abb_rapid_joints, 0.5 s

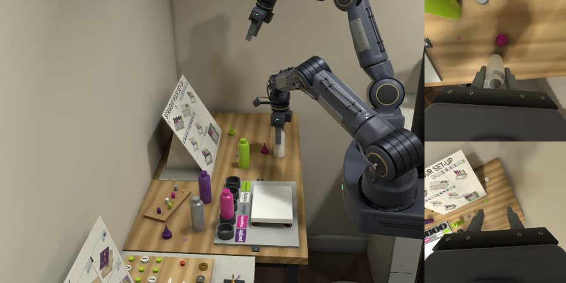R joints -2 22 -34 58 2 70 -18, 551 -481 414, 40 -9 -91, -22 -97 0, 52. L joints -47 83 10 50 -25 65 61, 414 -273 78, 0 0 -100, -6 -100 0, 40. Torso joints 576. Base. Camera 226 1345 951, 24 -85 -48, -97 -24 -6
T_ROB_R: MoveAbsJ [-2.2,22.4,-34.3,58.2,2.1,70.0,-17.8], vmax, fine, tool0;
T_ROB_R: g_MoveTo 51.7;
T_ROB_L: MoveAbsJ [-47.4,82.7,9.7,50.3,-24.7,65.3,60.5], vmax, fine, tool0;
T_ROB_L: g_MoveTo 40.1;
Set_torso [576.4];
Set_base [0.0,0.0,0.0];

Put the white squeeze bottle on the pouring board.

T_ROB_L: MoveAbsJ [-46.6,79.2,9.6,53.0,-24.5,65.9,59.9], vmax, fine, tool0;
T_ROB_L: g_MoveTo 30.3;
Set_base [0.1,0.0,0.0];
